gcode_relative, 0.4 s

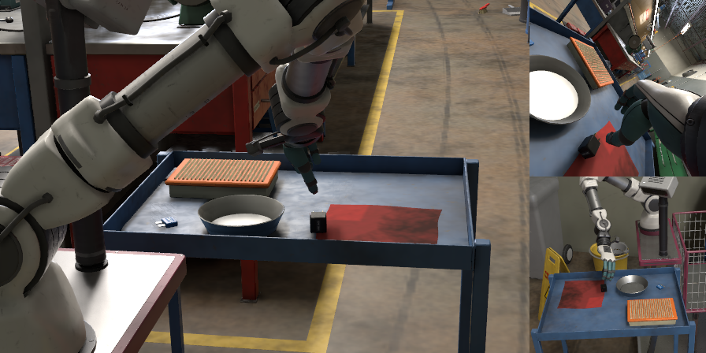R 526 471 93, 22 35 -91, -38 89 25, 49, tips 15 15 125, 21 79 126, 4 79 125, -12 79 122. Camera 727 -925 576, -18 93 -32, 98 18 -3

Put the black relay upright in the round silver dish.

G91 G1 X5.0 Y-5.9 Z-2.0 A3.4 B-6.1 C13.9 S49.0
